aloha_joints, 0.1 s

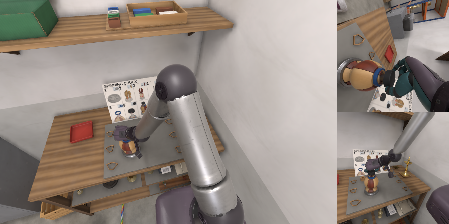R joints -22 45 15 113 -18 -28 -59, 491 342 208, 65 4 -76, -5 100 0, 32, tips 13 13 124, 15 75 125, 6 45 63, -10 43 56, -22 42 50. Torso joints 880. Camera 19 146 912, 65 -7 -75, -11 -99 0
[-0.388, 0.792, 0.270, 1.965, -0.308, -0.485, -1.038, 0.33, 0.013, 0.013, 0.124, 0.015, 0.075, 0.125, 0.006, 0.045, 0.063, -0.010, 0.043, 0.056, -0.022, 0.042, 0.050, 0.880]

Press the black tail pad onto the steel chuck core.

[-0.390, 0.816, 0.264, 1.959, -0.309, -0.498, -1.042, 0.18, 0.017, 0.045, 0.117, 0.019, 0.045, 0.116, 0.006, 0.045, 0.063, -0.010, 0.043, 0.055, -0.022, 0.042, 0.050, 0.879]
